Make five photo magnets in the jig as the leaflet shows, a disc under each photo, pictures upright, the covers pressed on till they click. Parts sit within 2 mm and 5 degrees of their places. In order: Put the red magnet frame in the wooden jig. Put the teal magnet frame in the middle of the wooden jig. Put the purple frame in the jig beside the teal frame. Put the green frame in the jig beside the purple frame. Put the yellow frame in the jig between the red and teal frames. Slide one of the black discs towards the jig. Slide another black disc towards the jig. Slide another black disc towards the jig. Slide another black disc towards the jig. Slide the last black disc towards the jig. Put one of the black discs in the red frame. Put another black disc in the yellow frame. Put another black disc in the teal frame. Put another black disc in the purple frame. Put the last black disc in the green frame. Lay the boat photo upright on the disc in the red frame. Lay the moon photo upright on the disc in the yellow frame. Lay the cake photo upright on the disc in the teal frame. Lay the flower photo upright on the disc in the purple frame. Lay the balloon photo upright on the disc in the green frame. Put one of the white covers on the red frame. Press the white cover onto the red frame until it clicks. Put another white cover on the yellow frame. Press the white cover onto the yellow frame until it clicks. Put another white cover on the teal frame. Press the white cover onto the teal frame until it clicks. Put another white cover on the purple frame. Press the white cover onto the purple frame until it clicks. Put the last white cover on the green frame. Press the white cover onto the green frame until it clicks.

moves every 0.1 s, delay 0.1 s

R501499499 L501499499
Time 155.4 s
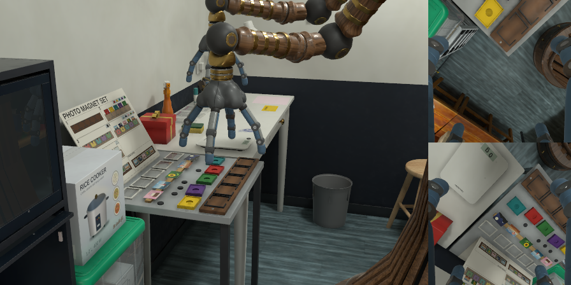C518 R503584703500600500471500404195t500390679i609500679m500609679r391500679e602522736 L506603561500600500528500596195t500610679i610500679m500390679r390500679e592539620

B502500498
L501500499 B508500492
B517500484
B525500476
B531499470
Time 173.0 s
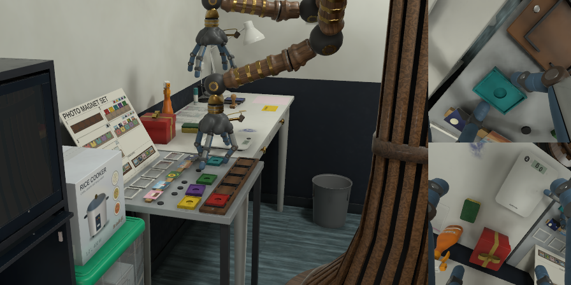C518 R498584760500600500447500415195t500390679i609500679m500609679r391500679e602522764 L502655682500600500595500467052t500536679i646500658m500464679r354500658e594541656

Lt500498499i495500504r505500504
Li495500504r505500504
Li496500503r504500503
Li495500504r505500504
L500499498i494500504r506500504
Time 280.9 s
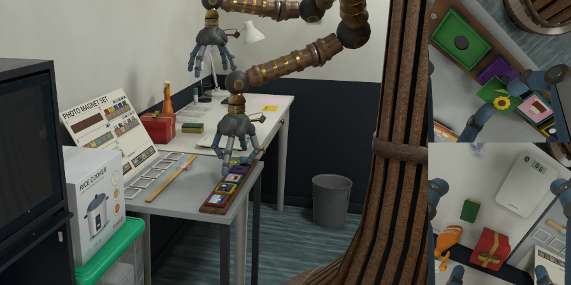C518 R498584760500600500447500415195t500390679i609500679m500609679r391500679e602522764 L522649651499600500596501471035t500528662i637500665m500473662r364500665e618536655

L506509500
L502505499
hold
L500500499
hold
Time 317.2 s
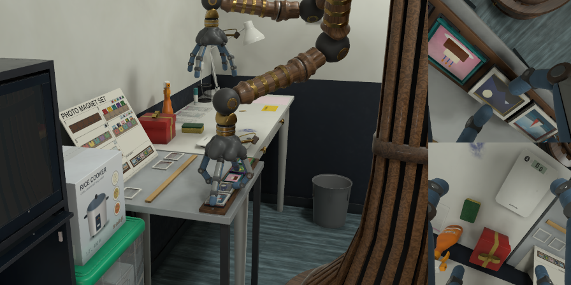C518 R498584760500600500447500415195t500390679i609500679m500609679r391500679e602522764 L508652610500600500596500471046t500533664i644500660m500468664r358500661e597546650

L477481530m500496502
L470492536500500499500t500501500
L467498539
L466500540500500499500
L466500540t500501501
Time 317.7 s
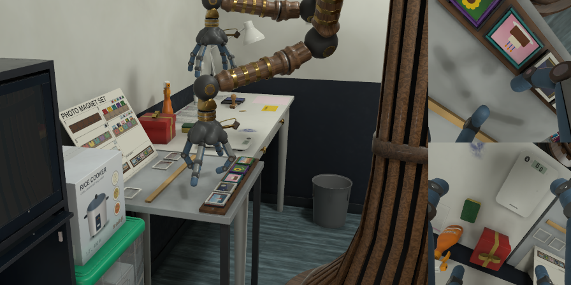C518 R498584760500600500447500415195t500390679i609500679m500609679r391500679e602522765 L492647630503600499596497471052t500535665i646500658m500464666r354500657e586543654

L467499539500500500500
L467499540
L467499540501500500500e463489509
L467499540e460486509
L467499541501500500500e459485506
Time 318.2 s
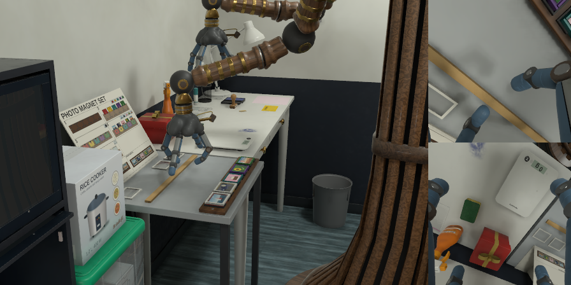C518 R498584760500600500447500415195t500390679i609500679m500609679r391500679e602522765 L474647652505600499596495472053t500536666i646500658m500464666r354500657e567538658

L467499540500501500500e457485503
L468502539e455486499
L475512531501500500500e456490492
L483521522e459495486
L491522511
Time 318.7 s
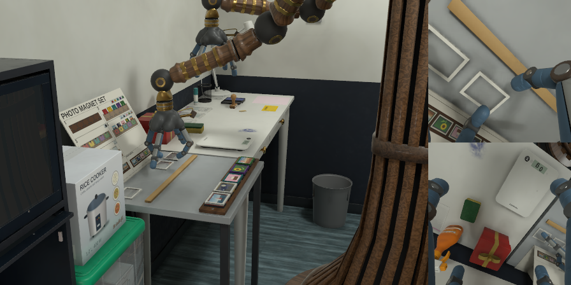C518 R498584760500600500447500415195t500390679i609500679m500609679r391500679e602522765 L458652671507600497595492471053t500536666i646500658m500464666r354500657e545532656

L498516503
L504508498
L507502497
L508500498
L507500497500500500500
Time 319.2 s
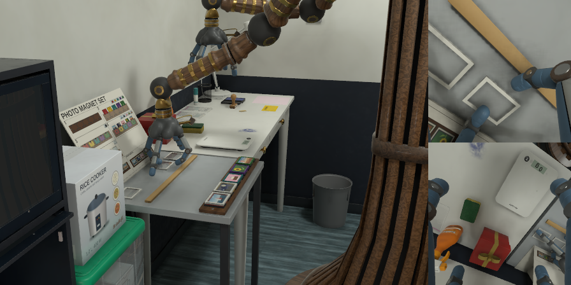C518 R498584760500600500447500415195t500390679i609500679m500609679r391500679e602522765 L459657671506600499596494471052t500536666i646500658m500464666r354500657e544534654

L505499498
L501497498
L496494500501500503500
L492493502502500507500
L491496502
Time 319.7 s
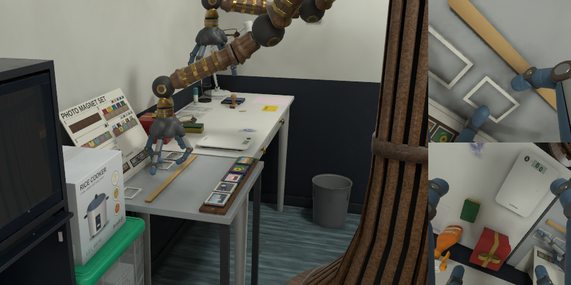C518 R498584760500600500447500415195t500390679i609500679m500609679r391500679e602522765 L458655672501600500596499471052t500536666i646500658m500464666r354500657e548534655

L493499501501500502500
L495499500
hold
hold
hold
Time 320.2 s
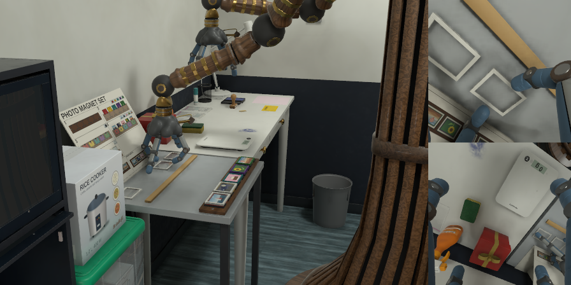C518 R498584760500600500447500415195t500390679i609500679m500609679r391500679e602522765 L456655672500600500596500471052t500536666i646500658m500464666r354500657e547534655

hold
hold
L501490499500500499500
L502483499499500498500
L506493498499500496500
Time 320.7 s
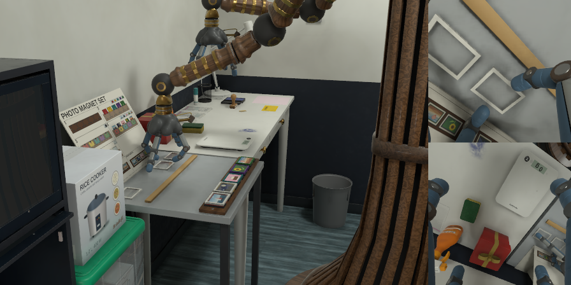C518 R498584760500600500447500415195t500390679i609500679m500609679r391500679e602522765 L456651672501600500596499471052t500536666i646500658m500464666r354500657e548533657

L510508496499500495500
L508516496499500496500e482499491
L503516497499500498500e480498490
L503509499
L504502498
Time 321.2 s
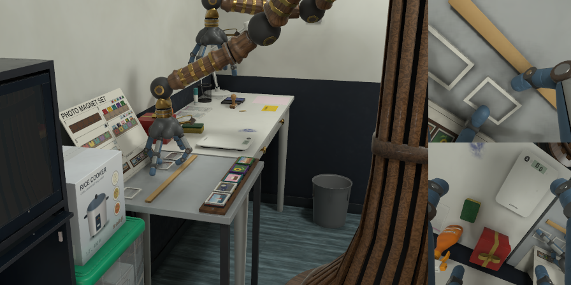C518 R498584760500600500447500415195t500390679i609500679m500609679r391500679e602522765 L459657672506600498596493471051t500536666i646500658m500465665r354500657e543533654

L506501497m500499502
L506500497m500498502
L504499498
L501498498m500498502
L496496499501499503500m500498502
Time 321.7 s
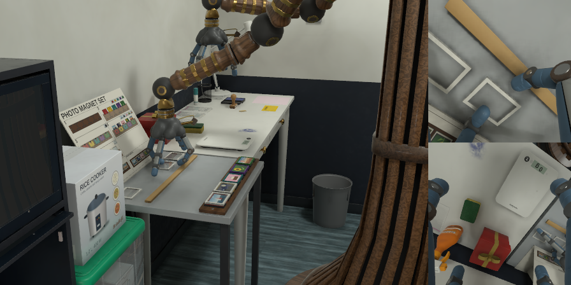C518 R498584760500600500447500415195t500390679i609500679m500609679r391500679e602522765 L460657671506600498596494471052t500536666i646500658m500465665r354500657e545534654

L491494501502499506500m500498502
L492495502502500505500
L493498501m500501499
L496499500m500501499
hold
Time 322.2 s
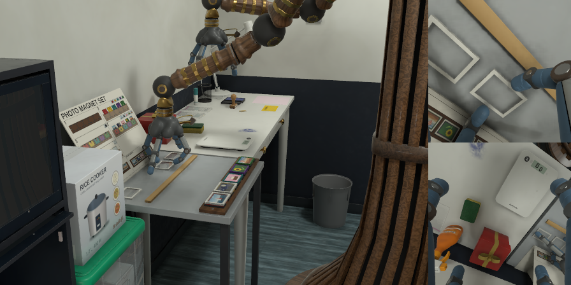C518 R498584760500600500447500415195t500390679i609500679m500609679r391500679e602522765 L456655672500600500596500472053t500536666i646500658m500464666r354500657e546534655

L500499499
hold
hold
L499500498
L498501497
L498503497
